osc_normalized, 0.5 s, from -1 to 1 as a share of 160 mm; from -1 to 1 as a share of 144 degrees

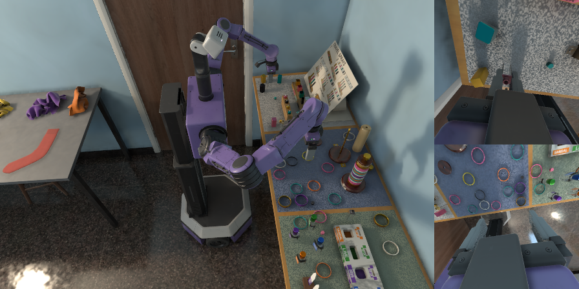R 450 -270 314, 0 0 -100, 0 -100 0, 94. L 431 499 66, 0 0 -100, -4 -100 0, 20. Base. Camera 139 -1011 1263, -4 64 -77, 100 -3 -9

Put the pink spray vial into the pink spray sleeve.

[0.000, 0.000, 0.000, 0.000, 0.000, 0.000, -1.00, 0.217, -0.098, 0.375, 0.000, 0.000, 0.000, 1.00, 0.000, 0.000, 0.000]
